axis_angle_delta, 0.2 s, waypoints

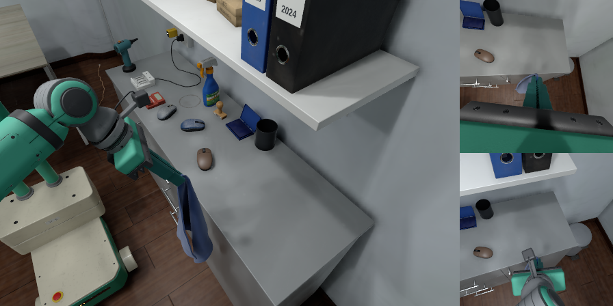R 418 466 283, 20 47 -86, 97 -21 12, 3. Camera 794 354 779, -55 38 -74, 57 82 0

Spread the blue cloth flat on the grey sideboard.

position: -0.3 3.9 -2.0; rotation: 0.97 0.21 0.13 3.8; gripper: 0.0
